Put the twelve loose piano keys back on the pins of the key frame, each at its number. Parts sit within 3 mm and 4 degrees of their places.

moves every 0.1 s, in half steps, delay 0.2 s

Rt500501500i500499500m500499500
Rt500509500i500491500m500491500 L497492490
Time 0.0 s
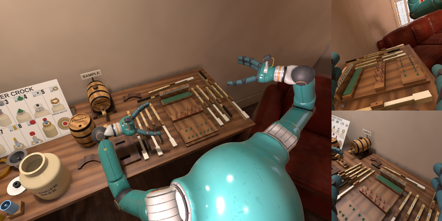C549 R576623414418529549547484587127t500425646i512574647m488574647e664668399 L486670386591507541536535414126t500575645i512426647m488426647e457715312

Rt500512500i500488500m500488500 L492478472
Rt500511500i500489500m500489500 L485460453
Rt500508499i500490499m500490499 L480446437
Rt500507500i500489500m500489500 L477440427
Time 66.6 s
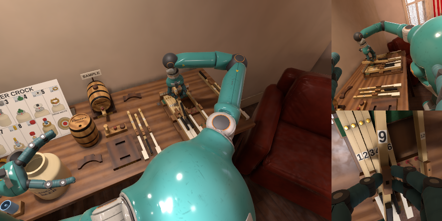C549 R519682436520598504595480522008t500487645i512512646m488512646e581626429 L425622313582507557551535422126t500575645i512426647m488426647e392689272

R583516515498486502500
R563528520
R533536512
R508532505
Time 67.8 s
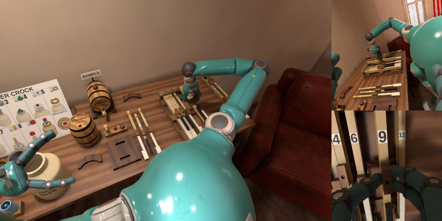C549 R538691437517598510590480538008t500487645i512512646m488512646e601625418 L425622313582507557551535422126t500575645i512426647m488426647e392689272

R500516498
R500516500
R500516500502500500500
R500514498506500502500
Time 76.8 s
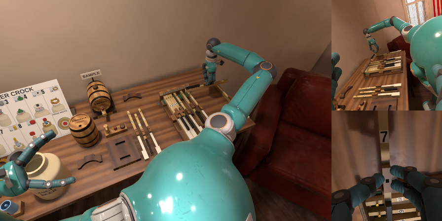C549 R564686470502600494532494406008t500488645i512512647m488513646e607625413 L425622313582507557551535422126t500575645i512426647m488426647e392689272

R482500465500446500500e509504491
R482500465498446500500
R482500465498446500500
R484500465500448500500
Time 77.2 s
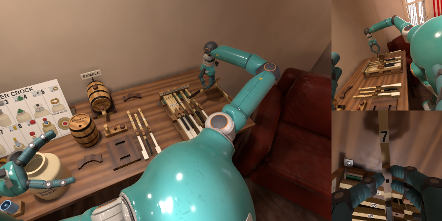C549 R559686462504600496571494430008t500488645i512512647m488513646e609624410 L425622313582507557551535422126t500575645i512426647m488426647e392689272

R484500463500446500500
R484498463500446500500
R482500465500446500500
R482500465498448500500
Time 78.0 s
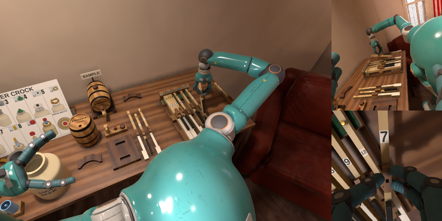C549 R552686446506600500600494502008t500488645i512512647m488513646e612623407 L425622313582507557551535422126t500575645i512426647m488426647e392689272

R453500461500454500500
R432500464500470500500
R420502471498486500500
R435510480
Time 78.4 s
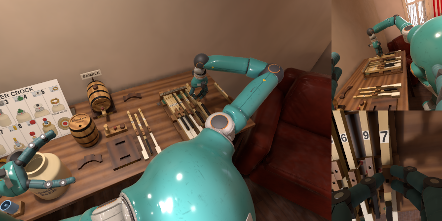C549 R544686438506600502593494537008t500488645i512512647m488513646e611623408 L425622313582507557551535422126t500575645i512426647m488426647e392689272

R461518488
R486514495
hold
hold
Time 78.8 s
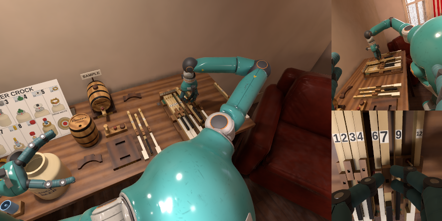C549 R532688434506600501591494540008t500488645i512512647m488513646e602625417 L424622313582507557551535422126t500575645i512426647m488426647e392689272

hold
R500504500506500500500
R500508500510500497500
R502510498
R502508498504500500500
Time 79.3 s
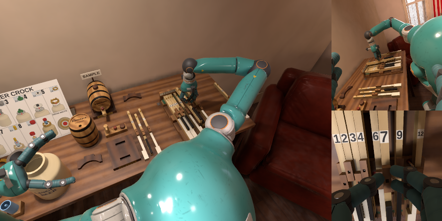C549 R532689434506600503591494540008t500488645i512512647m488513646e602625417 L425622313582507557551535422126t500575645i512426647m488426647e392689272

R502510498506500502500
R500512498506500504500
R500514498504500504500
R500514498504500502500
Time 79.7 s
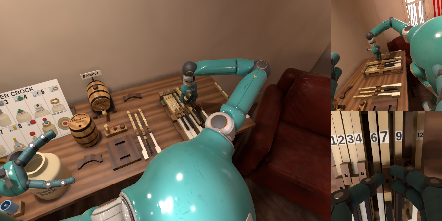C549 R532691434506600508591491540008t500488645i512512647m488513646e602625417 L425622313582507557551535422126t500575645i512426647m488426647e392689272

R502516498
R500516500502500500500
R500516500504500502500
R502514498508500503500t500512495i500489495m500490496
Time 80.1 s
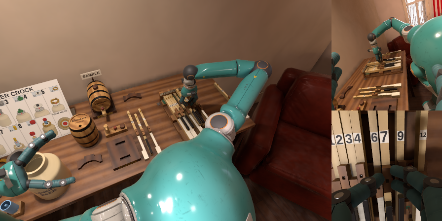C549 R532694434505599511591491540008t500488645i512512647m488513646e603625416 L425622313582507557551535422126t500575645i512426647m488426647e392689272

R502508496506500504500
hold
R500500500
hold
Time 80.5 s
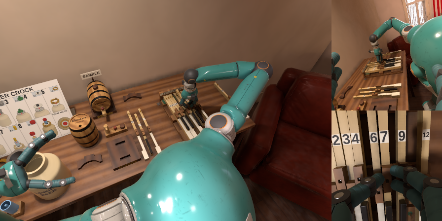C549 R532697433503599514592491539008t500488645i512512647m488512646e604626416 L425622313582507557551535422126t500575645i512426647m488426647e392689272

Rt500509496i500492497m500492497
Rt500503499i500497499m500497499
Rt500499500i500501500m500501500
Rt500498500i500502500m500502500
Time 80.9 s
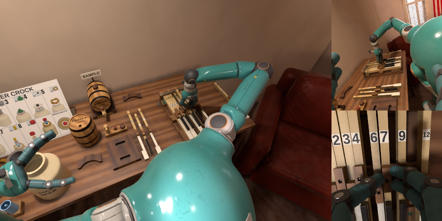C549 R532697433503599514592492539008t500488645i512512646m488512646e604626415 L425622313582507557551535422126t500575645i512426647m488426647e392689272

Rt500497500i500503500m500504500
Ri500503500
Rt500497500i500502500
hold
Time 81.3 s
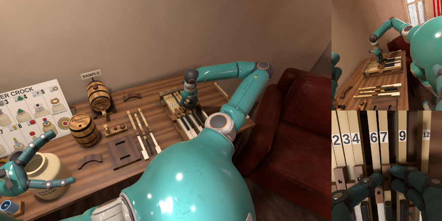C549 R532697433503599514592492539012t500485646i512514647m488514646e604626415 L425622313582507557551535422126t500575645i512426647m488426647e392689272

R498496500i500501500
R492480497
R481466491500500498500
R452472477500500496500
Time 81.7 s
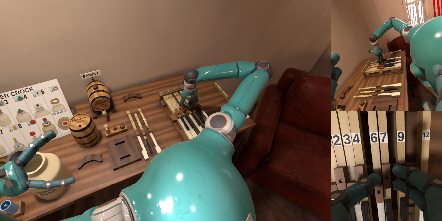C549 R532696433503599515592492539017t500483646i512516647m488517646e604625415 L425622313582507557551535422126t500575645i512426647m488426647e392689272

R423486463498500494500
R405498456498500494500
R401504456498500494500e380516562
R403506454498500494500
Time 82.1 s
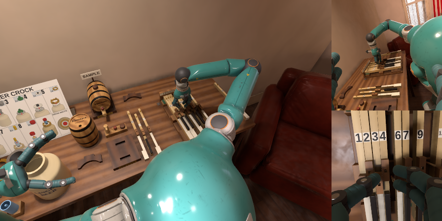C549 R520691427506599514591489539018t500482646i512517647m488517646e594627423 L425622313582507557551535422126t500575645i512426647m488426647e392689272

R405504454498500494500
R403504452498500494500
R403506454498500494500
R403506454498500494500e378504502
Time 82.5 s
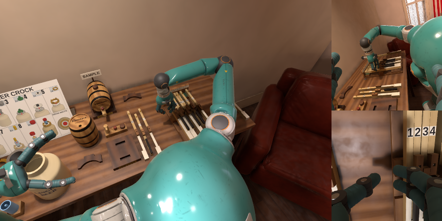C549 R499692417510599512591486539018t500482646i512517647m488517646e568631434 L425622313582507557551535422126t500575645i512426647m488426647e392689272

R403506454498500494500
R401504452498500496500
R405508454496500496500
R413518459498500496500
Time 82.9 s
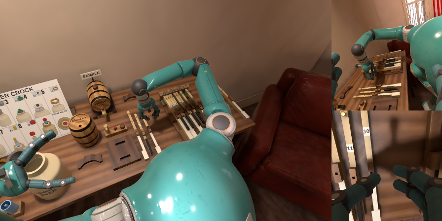C549 R481693409515598510590482539018t500482646i512517647m488517646e540633435 L425621313582507557551535422126t500575645i512426647m488426647e392689272

R428534467498500496500
R457542479
R483540491500500500500
R498524500
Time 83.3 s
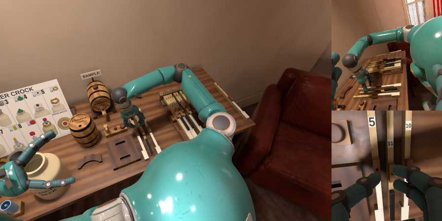C549 R461698399519598508589480540018t500482646i512517647m488517646e518637429 L424622313582507557551535422126t500575645i512426647m488426647e392689272

R500508500
hold
hold
R498514498
R496526496500502500500
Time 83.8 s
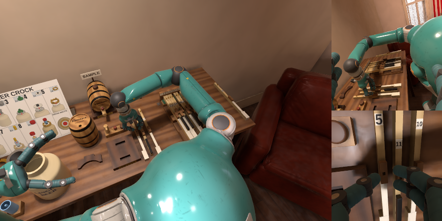C549 R460703398519598508590480540018t500482646i512517647m488517646e516640428 L425622313582507557551535422126t500575645i512426647m488426647e392689272

R498532496
R500530498
R500520500
hold
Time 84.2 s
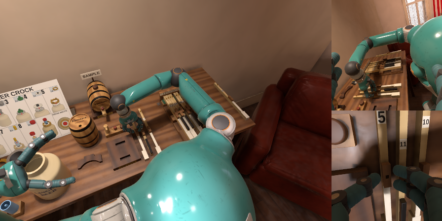C549 R460707398519598508590480539018t500482646i512517647m488517646e515642427 L425622313582507557551535422126t500575645i512426647m488426647e392689272

hold
hold
Rt500506500i500495500m500496500
hold
Rt500506500i500495500m500496500
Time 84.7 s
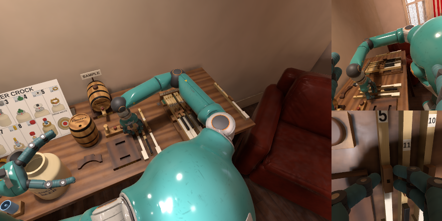C549 R460710398519598508590480539018t500482646i512517647m488517646e515644427 L425622313582507557551535422126t500575645i512426647m488426647e392689272

Rt500501499i500499499m500498500
Rt500506497i500496498m500497499
Rt500510495i500492496m500493497
Rt500514494i500489496m500490496
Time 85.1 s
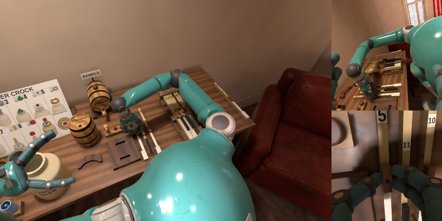C549 R460710398519598508590480539011t500486646i512514647m488514647e515644427 L425622313582507557551535422126t500575645i512426647m488426647e392689272

hold
R500488500
R500468500
R500444500
